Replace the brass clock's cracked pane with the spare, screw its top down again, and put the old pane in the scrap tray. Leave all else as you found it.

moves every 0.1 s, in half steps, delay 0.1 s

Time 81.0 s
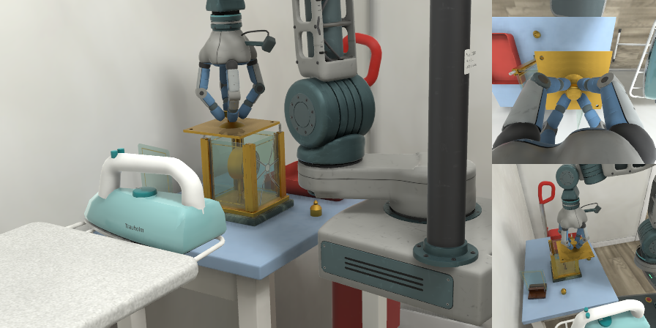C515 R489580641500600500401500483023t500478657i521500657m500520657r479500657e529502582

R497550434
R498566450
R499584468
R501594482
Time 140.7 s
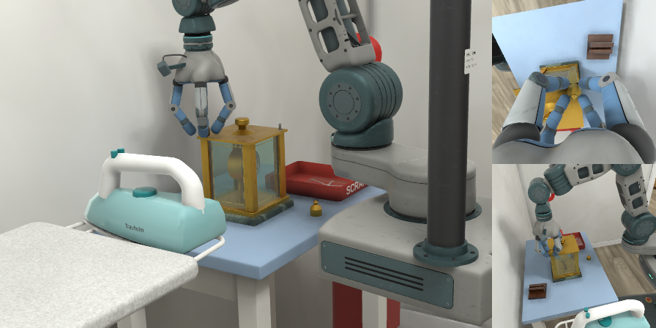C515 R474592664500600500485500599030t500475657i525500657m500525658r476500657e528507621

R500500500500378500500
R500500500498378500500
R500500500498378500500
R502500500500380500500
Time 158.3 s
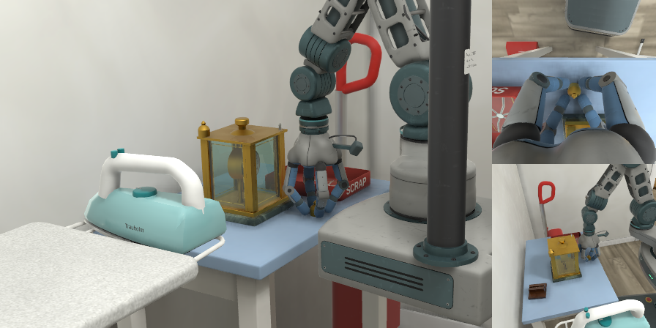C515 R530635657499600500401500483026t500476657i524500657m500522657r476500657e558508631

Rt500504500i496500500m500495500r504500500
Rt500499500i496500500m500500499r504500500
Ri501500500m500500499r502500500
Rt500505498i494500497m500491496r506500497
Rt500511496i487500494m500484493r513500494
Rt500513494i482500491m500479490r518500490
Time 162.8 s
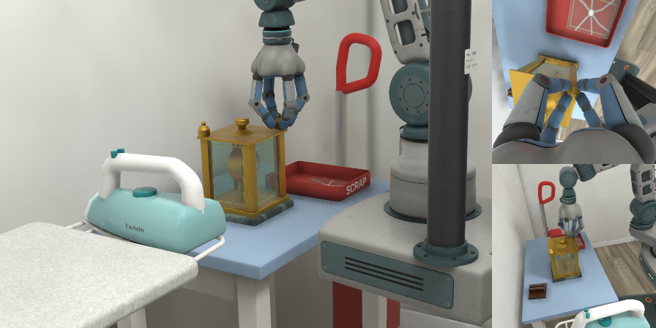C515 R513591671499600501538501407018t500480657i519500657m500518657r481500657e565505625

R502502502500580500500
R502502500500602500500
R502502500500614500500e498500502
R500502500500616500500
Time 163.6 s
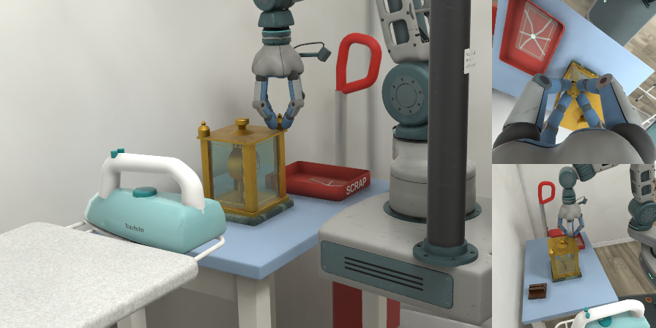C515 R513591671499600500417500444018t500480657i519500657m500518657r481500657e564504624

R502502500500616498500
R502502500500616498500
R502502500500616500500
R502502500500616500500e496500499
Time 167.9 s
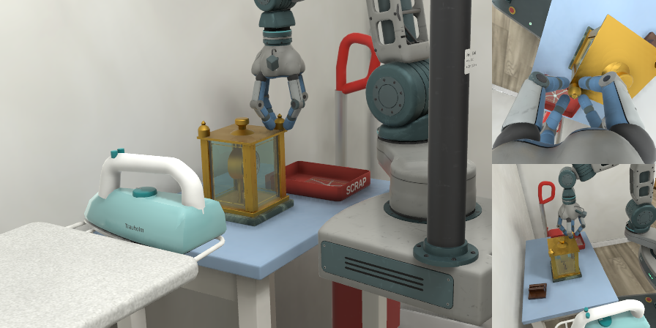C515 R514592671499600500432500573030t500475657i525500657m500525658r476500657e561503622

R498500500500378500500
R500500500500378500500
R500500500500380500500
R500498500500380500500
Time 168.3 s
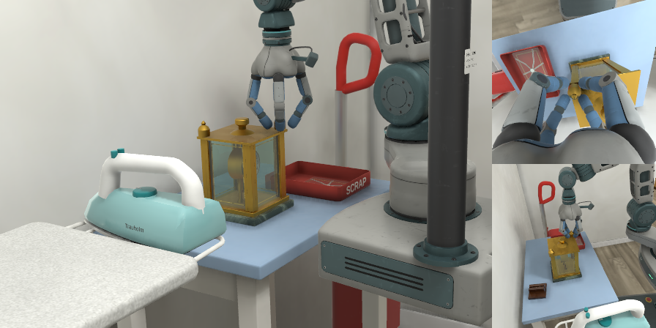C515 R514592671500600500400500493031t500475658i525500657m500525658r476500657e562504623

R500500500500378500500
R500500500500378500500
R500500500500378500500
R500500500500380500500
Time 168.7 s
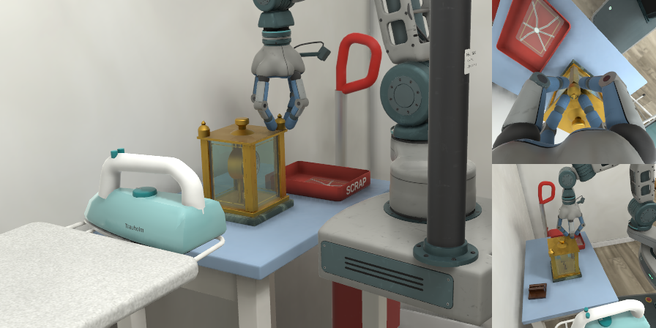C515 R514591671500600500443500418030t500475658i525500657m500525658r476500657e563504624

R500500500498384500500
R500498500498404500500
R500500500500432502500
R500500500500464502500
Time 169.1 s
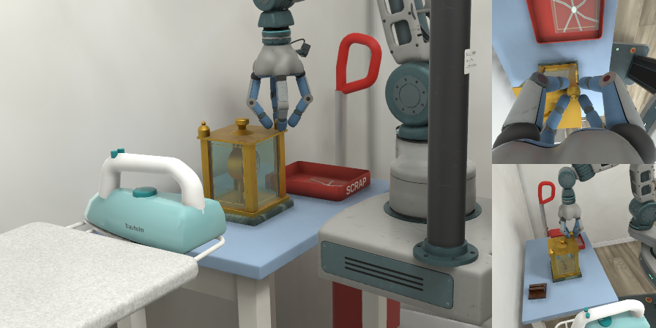C515 R514591671500600500515500401030t500475658i525500657m500525658r476500657e564505625

R500500500500488500500
R500500500
hold
Rt500506500i496500501m500495500r504500501
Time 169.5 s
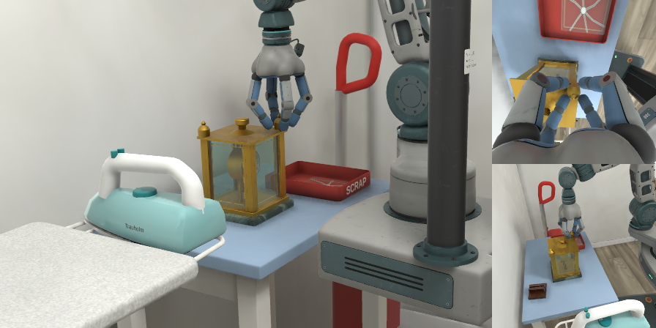C515 R514592671500600500525500403030t500475658i525500657m500525658r476500657e564505625

R500500500500504500500
R500500500500508500500t500506499i496500500m500495500r505500500
R500500500500510500500t500501500i494500500m500495500r506500500
R502500500500510500500i494500500m500499500r502500500
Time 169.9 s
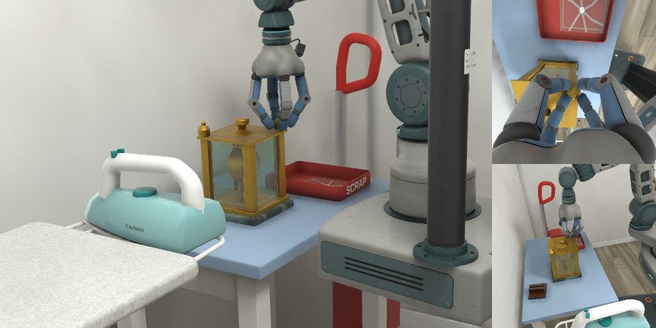C515 R513591671500600500522500402022t500480658i521500658m500521658r479500658e564505625

R502500500500514500500t500503499i498500499m500498499r503500499
R500500500500520500500t500508497i493500496m500491496r510500495
R500500500500538500500t500512494i486500492m500484492r517500491e503502504
R500500500500558500500t500514493i482500490m500481490r520500489
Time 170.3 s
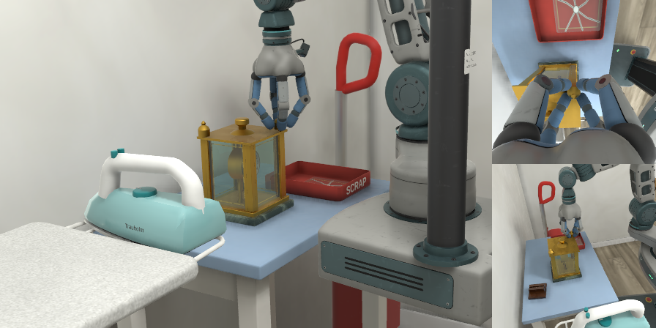C515 R514592671500600500509500400020t500481658i519500658m500520658r480500658e564504625

R500498500500584500500
R500498500500606498500t500512494
R500498500500616498500
R500498500502618500500
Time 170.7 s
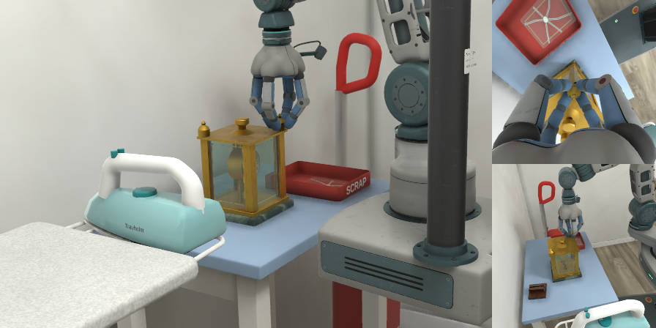C515 R514592671500600500446500416018t500482657i518500657m500519657r481500657e564504625

R500498500502618500500
R500498500500618500500
R500498500500618500500
R500498500500616500500
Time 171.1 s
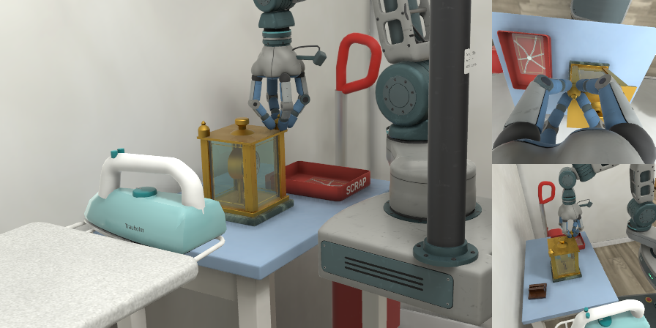C515 R514592671499600500401500486018t500482657i518500657m500519657r481500657e562504623

R500498500500616498500e496500499
R500498500500618498500
R502498500500618500500
R502498500500618500500
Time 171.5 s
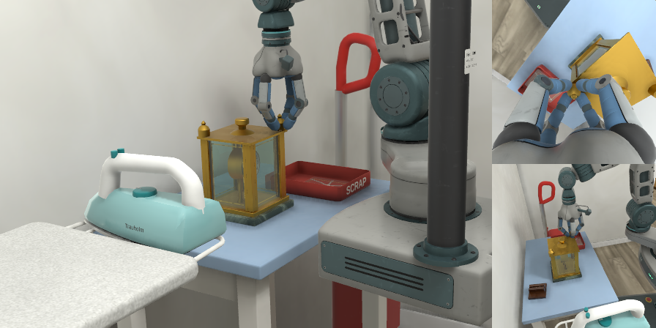C515 R513592671500600500425500566018t500482657i518500657m500519657r481500657e561503622

R502498502500618500500
R502498500500618500500
R502498500500616500500
R502498500500616500500
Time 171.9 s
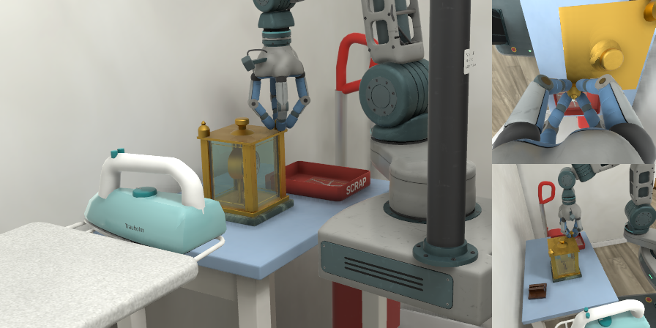C515 R513592671500600500500500600018t500482657i518500657m500519657r481500657e559503620

R502498500500618500500e491500491
R502498500500618498500
R502496500500618498500
R502496500502618500500
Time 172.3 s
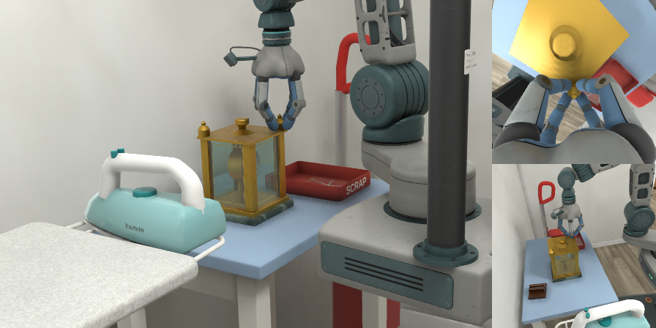C515 R513592671500600500576500565018t500482657i518500657m500519657r481500657e556503618

R502498500502616500500
R502498500500612500500e489498492
R502496500500594498500
R502496500500568500500
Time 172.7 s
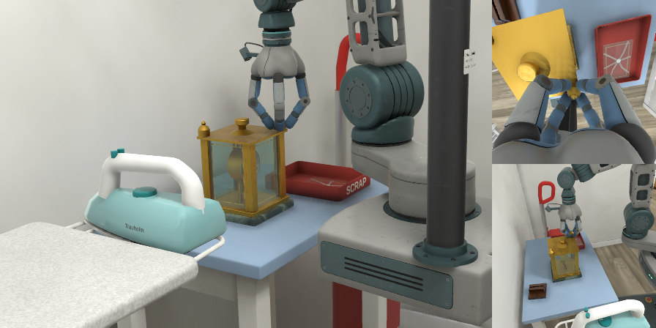C515 R513592671500600500599500489018t500481657i518500657m500519657r481500657e553502616

R502498500500536500500
R502496500500512500500
hold
hold
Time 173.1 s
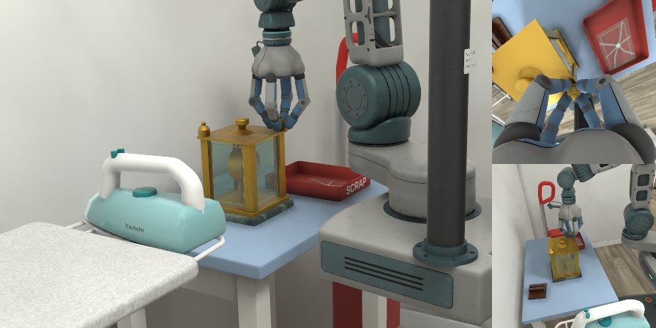C515 R513592671500600500594500465018t500481657i518500657m500519657r481500657e552502615

R502496500500494500500t500506497i492500496m500491496r510500496
R500496498500488500500t500501500i499500500m500500499r499500500
R500498498500474500500t500498500i502500500m500502500r498500500
R502498500500454500500t500496500i504500500m500504500r496500500
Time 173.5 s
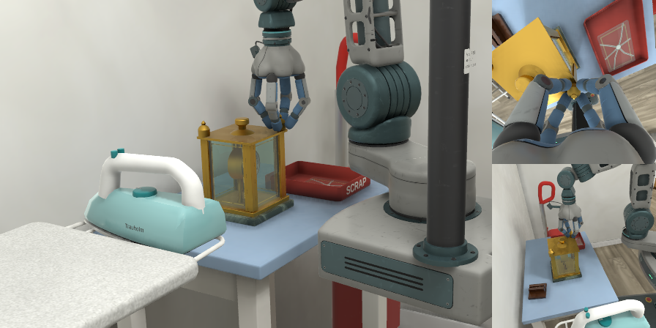C515 R513592671500600500596500471021t500480658i520500658m500520657r480500658e552502615

R502498500500422500500t500495499i505500499m500505500r495500499
R500500500500396500500t500495500i505500500m500504500
R498500500500382500500t500497500i502500500r498500500
R500500500500378500500t500499500e521502515
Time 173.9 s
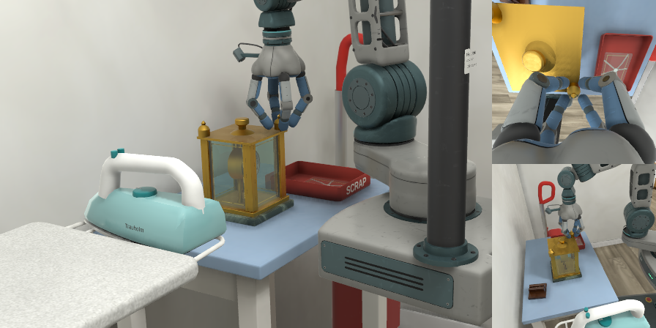C515 R514592671500600500595500531031t500475658i525500657m500525657r475500657e554502616

R500500500500378500500t500501500
R502500500498378500500t500501500
R498500500498378500500
R500500500498380502500
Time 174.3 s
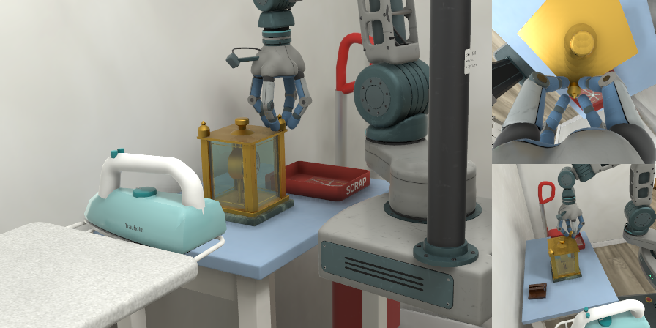C515 R514592671500600500535500594031t500475658i525500657m500525657r475500658e557503619

R500500500498380502500
R500500500500378500500
R500500500500378500500
R500500500500378500500
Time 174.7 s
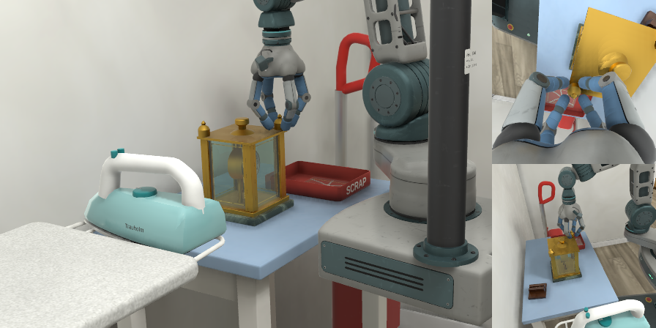C515 R513592671500600500449500586031t500475658i525500657m500525657r475500658e560503621

R500500500500378500500
R500500500500380500500
R500500500500380500500
R500500500498378500500
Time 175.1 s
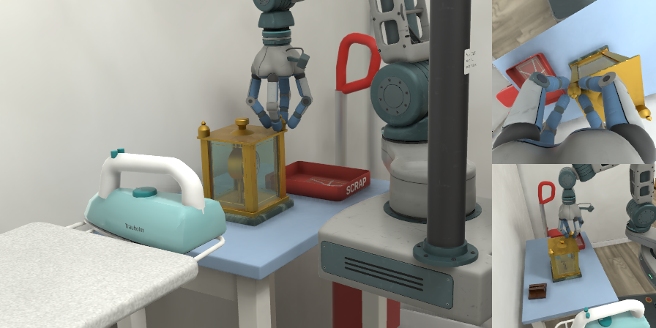C515 R514592671500600500401500515031t500475658i525500657m500525657r475500658e561503622

R500498500498378500500
R500498500500378500500
R500500498500378500500
R500500500500380500500
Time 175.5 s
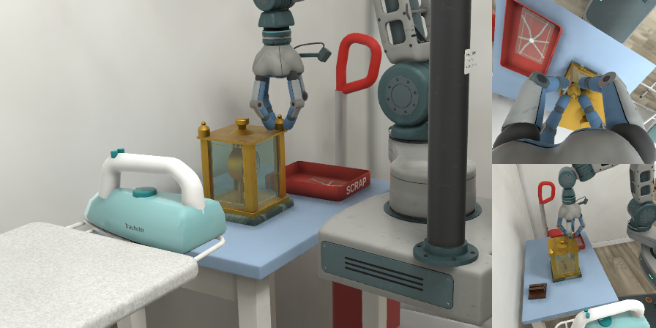C515 R514591671500600500426500433031t500475658i525500657m500525657r475500658e563504624

R500500500500380502500
R500500500500382502500
R500500500500404500500
R500500500500432500500e507506507
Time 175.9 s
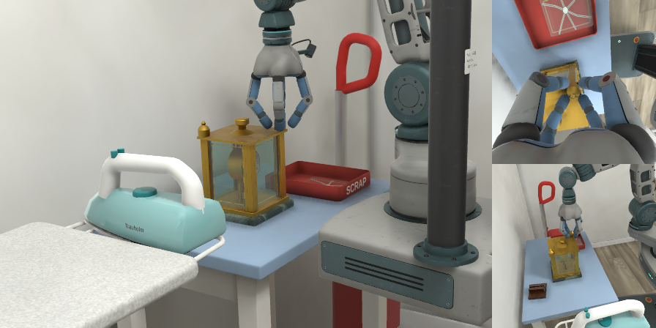C515 R514592671500600500502500400031t500475658i525500657m500525657r475500658e564504624

R500500500500464500500
hold
hold
hold
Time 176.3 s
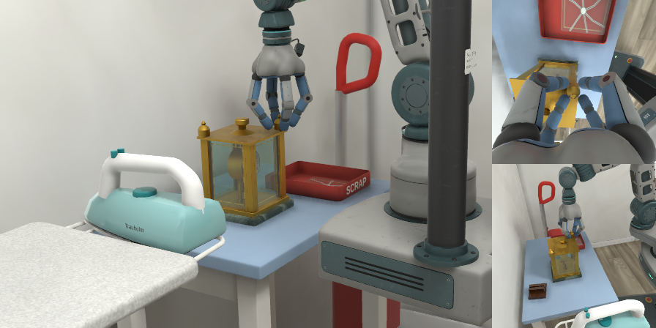C515 R514592671500600500525500403031t500475658i525500657m500525657r475500658e565505625

R502500500500504500500t500505500i496500500m500495500r505500500
R500500500500508500500
R500500500500510500500t500505500i496500500m500495500r505500500
R500500500500510500500t500501500i496500500m500495500r506500500
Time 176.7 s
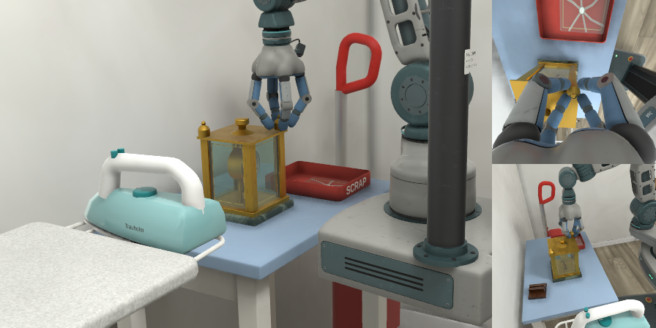C515 R514592671500600500522500402023t500479658i522500657m500521658r478500658e565505625

R500500500500514500500i495500500m500499500r501500500
R500500500500520500500t500503499i499500500m500498499r503500499
R500500500500538500500t500507497i493500496m500491496r510500495
R500500500500560500500t500510495i488500493m500486493r516500492
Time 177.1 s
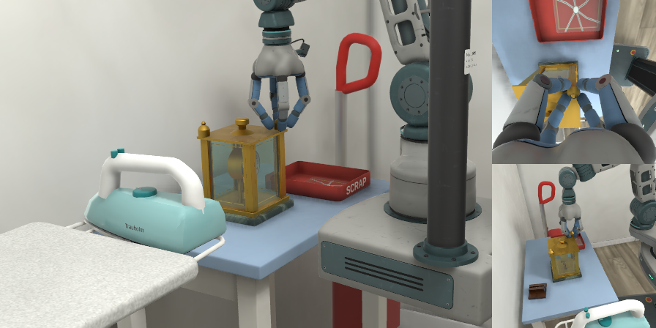C515 R514592671500600500509500400022t500480658i520500658m500520658r479500658e565505625

R500500500500586500500t500510495i487500493m500486493
R500498500500604500500t500510495i486500493m500485492r516500492
R500498500500614500500t500511495i484500492m500483491r518500491
R500498500500618498500i484500491r518500490
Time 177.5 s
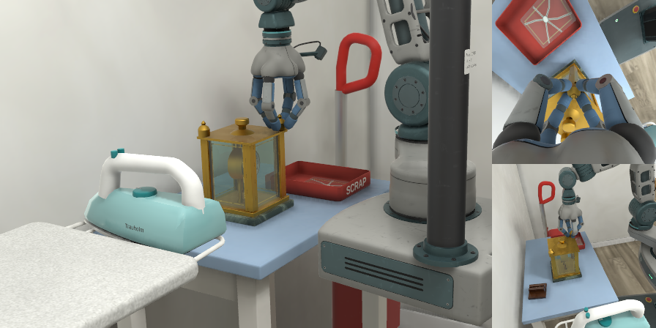C515 R513592671499600500446500416018t500481657i519500657m500519657r481500657e564504624

R502498500500618498500m500482491
R502498500502618500500t500511495
R502498500502618500500
R500498500500618500500
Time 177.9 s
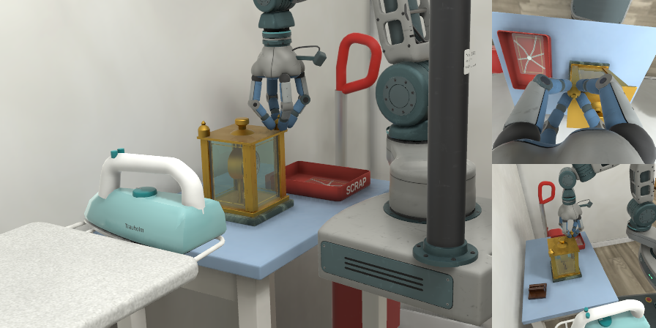C515 R513592671499600501401500486018t500481657i519500656m500519657r481500657e563504623

R500498500500616500500e496500499
R502498500500616500500
R502496500500618500500
R500496500500618500500
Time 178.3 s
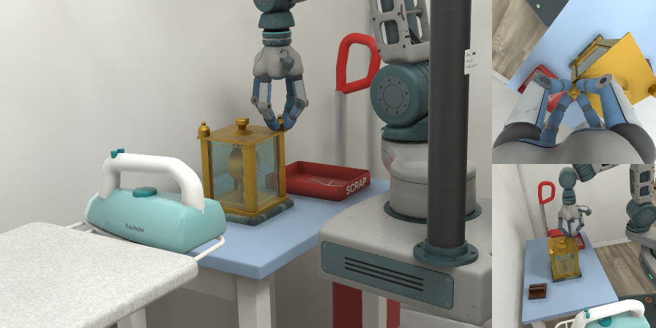C515 R513592671500600501424499565018t500481657i519500657m500519657r481500657e561503622

R502496500500618500500
R502498500500618500500
R500496500500616500500
R502496500500616500500
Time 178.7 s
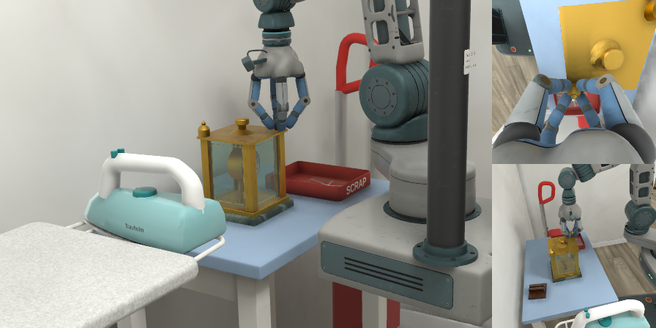C515 R513592671500600500500500600018t500481657i519500656m500519657r481500657e559503620

R502496500500618500500e493498493
R500496500500618500500
R502496500500618500500
R500496500500618500500
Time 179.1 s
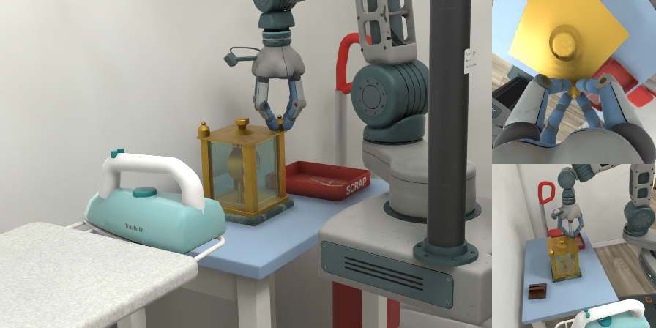C515 R513592671500600500576500565018t500481657i519500656m500518657r481500657e557503619

R500496500500616498500
R500496500502612498500
R500496500502592500500e492500491
R502496500502568500500
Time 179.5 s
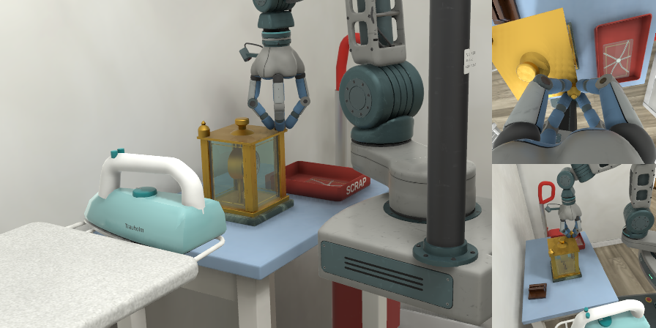C515 R513592671500600500599500488018t500481657i519500656m500519657r481500657e553502616

R502496500500536500500
hold
Rt500509496i486500493m500485492r515500493
R500496500500500500500t500508497i489500495m500488494r512500494
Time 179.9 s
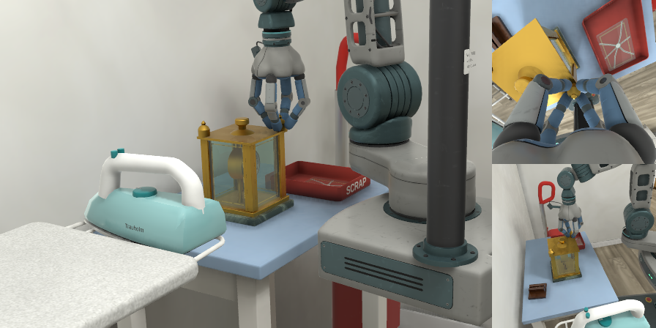C515 R514592671500600500594500466018t500481657i519500656m500519657r481500657e552502615

Rt500509496i487500494m500486493r514500493
Rt500508497i489500495m500488494r513500494
hold
hold
R502496500
R502494500
hold
Rt500509495i487500493m500485492r515500492
Rt500510494i485500492m500484491r517500491
Rt500512494i483500491m500482490r518500490
R500498500
Rt500511495r518500491
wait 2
R502496500500496500500t500507497i490500495m500489495r511500495
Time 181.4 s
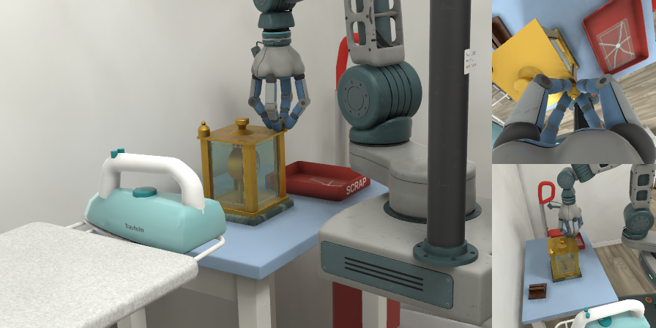C515 R514592671500600500594500466018t500481657i519500657m500519657r481500657e552502615

R502494500500490500500t500501499i498500499m500498499r502500499
R502494500500476500500t500498500i502500500m500502500r498500500
R502494500500456500500t500497500i504500500m500504500r496500500
R500496500500424500500t500497500
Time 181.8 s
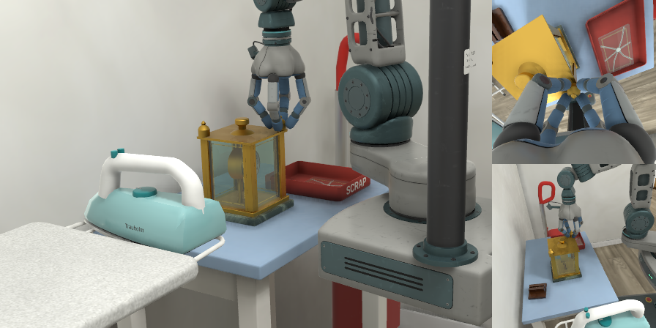C515 R514592671500600500598500478023t500479657i521500657m500520657r479500658e553502615

R500500498500394500500
R500500500500382500500m500502500r498500500
R500500500498378500500t500499500i501500500
R500500500498378500500t500499500m500502500
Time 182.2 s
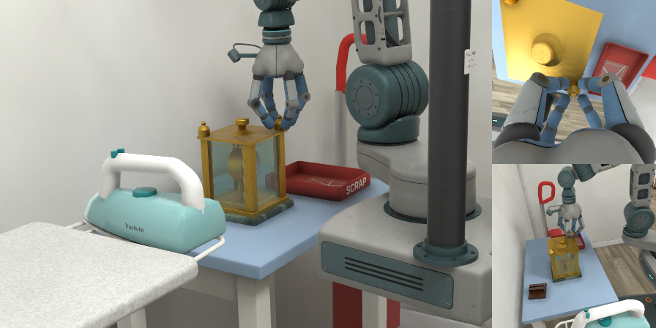C515 R514591671500600501586500551028t500476657i523500657m500523657r476500658e555502617

R500500500498378500500t500499500i502500501
R500500500500378502500e520502513
R500500500500380502500
R502500500498380500500
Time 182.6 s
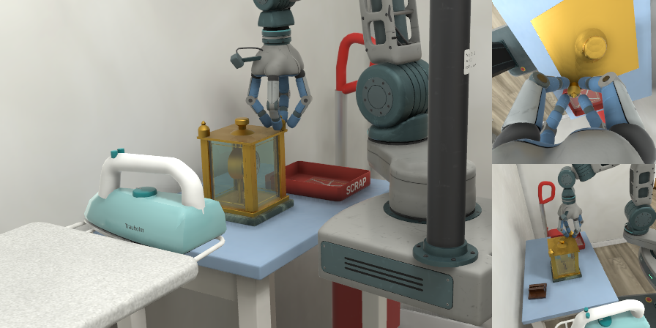C515 R514591671500600500514500599030t500475657i525500658m500525657r475500658e558503619

R500500498498378500500
R500500498500378500500
R500500500500378500500
R500500500500380500500
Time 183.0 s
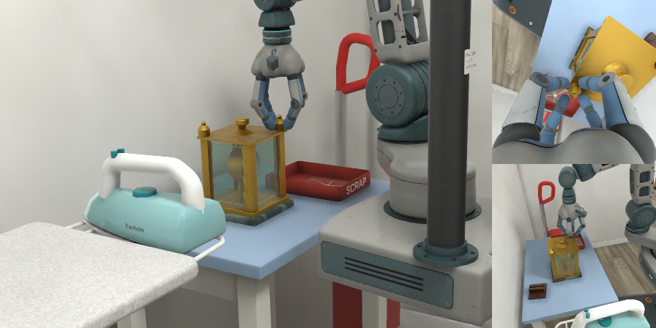C515 R514591671500600500432500573030t500475657i525500658m500525657r475500658e561503621

R500500500500380500500
R500500500500378500500
R500500500500378500500
R500500500498378500500
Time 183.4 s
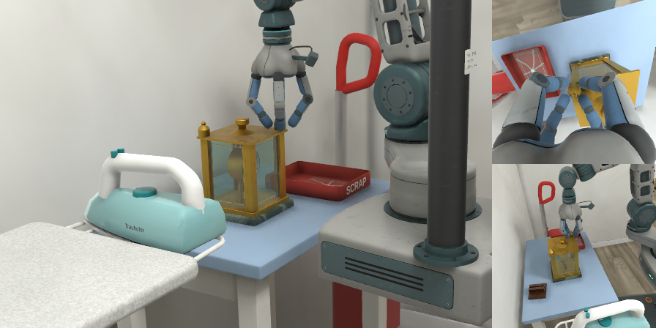C515 R514591671500600500400500493030t500475657i525500658m500525657r475500658e562504623

R500498500498378500500
R500500500500378500500
R500500500500380500500
R500500500500380502500
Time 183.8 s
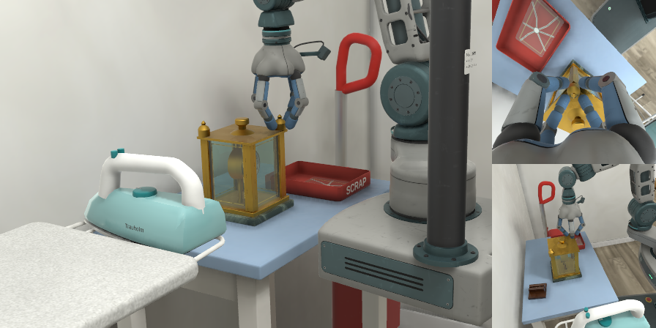C515 R514591671500600500443500418030t500475657i525500658m500525657r475500658e563504624

R500500500500382502500
R500500500500404500500
R500500500500432500500
R500500500500464500500
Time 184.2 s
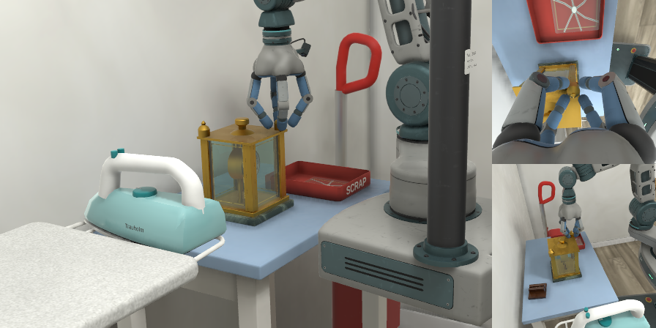C515 R514591671500600500515500401030t500475657i525500658m500525657r475500658e564505624

hold
hold
hold
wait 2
R500502500
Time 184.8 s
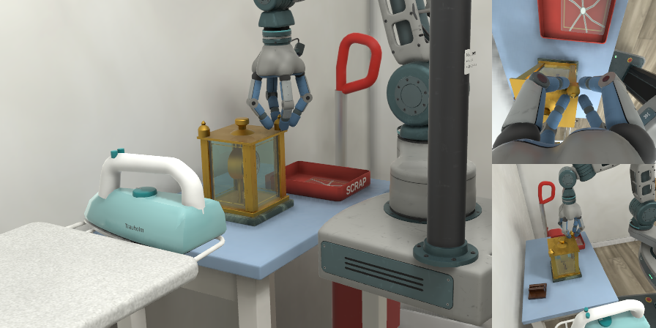C515 R514591671500600500525500403030t500475657i525500658m500525657r475500658e564505625

hold
hold
hold
R500500500500504500500t500505500i495500500m500495500r506500500
R500500500500508500500
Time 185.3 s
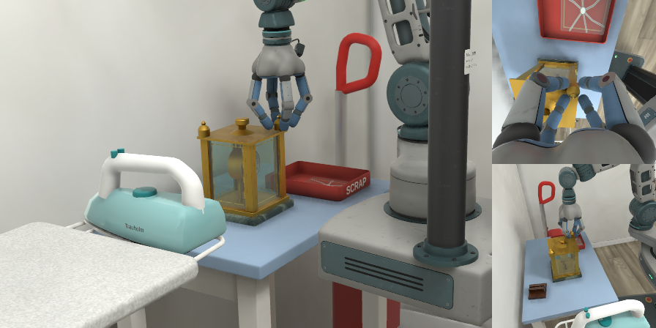C515 R514592671500600500524500403030t500476657i525500658m500525657r475500658e564505625

R500500500500510500500t500505500i494500500m500495500r506500500
R500500500500510500500t500499500i494500500m500495500r501500499
R500500500500512500500t500501500i499500500m500499500r503500499
R500500500500520500500t500506497i493500496m500493496r510500495
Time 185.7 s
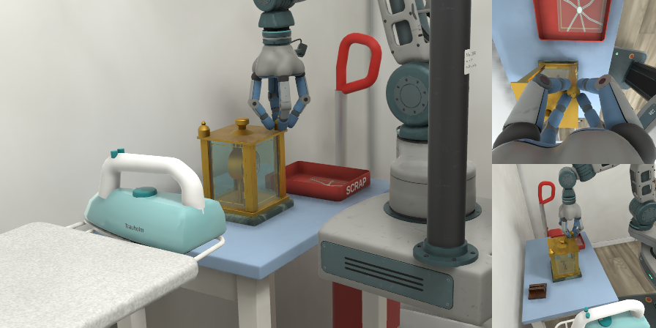C515 R514592671500600500517500402022t500478658i520500658m500520658r479500658e564505625

R500500500500538500500t500510496i488500493m500488494r516500493e505502503
R500500500500558500500t500509496i487500493m500487494
R502498500500582500500t500509496i486500493m500487494r515500493
R500498500500600500500t500510495i485500492m500486492r517500491
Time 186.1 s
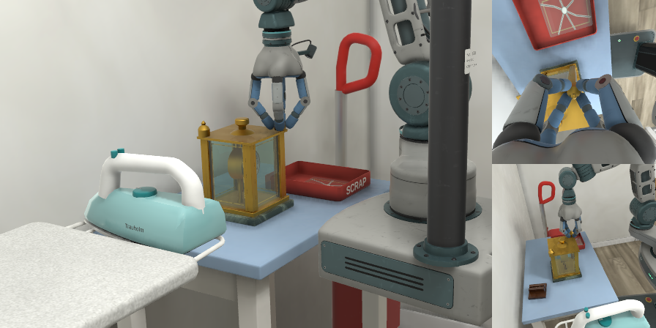C515 R514592671500600500484500401019t500481657i519500657m500519657r481500658e564505625

R500498500500608500500t500511494i483500491m500484491r519500490
R500498500500610500500
R500498500500610498500t500511495
R502496500500608498500
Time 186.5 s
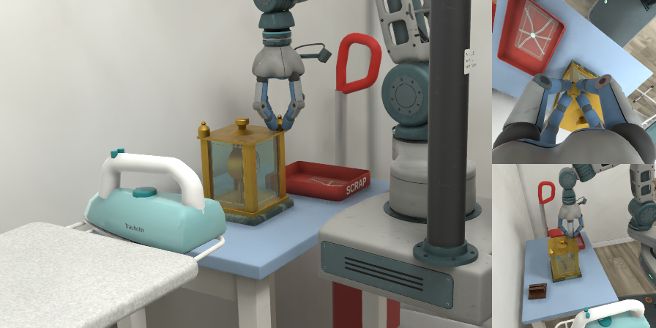C515 R513592671499600500419499441018t500481656i518500657m500519657r481500657e564504624

R502496500500608500500
R502498500500610500500
R502496500500610498500
R502496500500610498500e498500498
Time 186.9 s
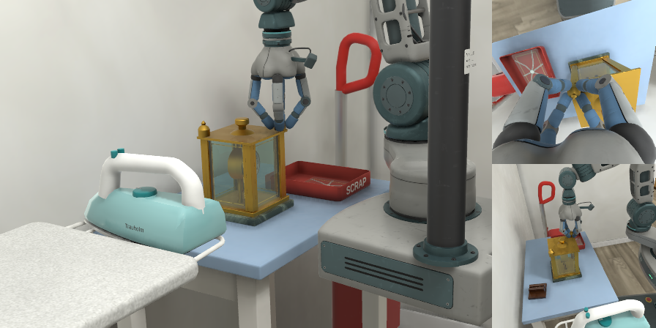C515 R513592671499600500401500517018t500481657i518500657m500519657r481500657e562503623

R502498500500610500500
R502496500500608500500
R502496500500608500500
R502496500500610500500
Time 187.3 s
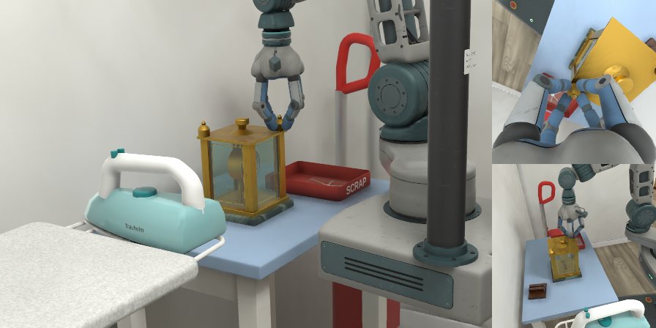C515 R513592671500600500443500582018t500481657i518500657m500519657r481500657e561503622

R502496500500610500500
R502496500500606498500
R502496500500586498500
R502496500502566500500
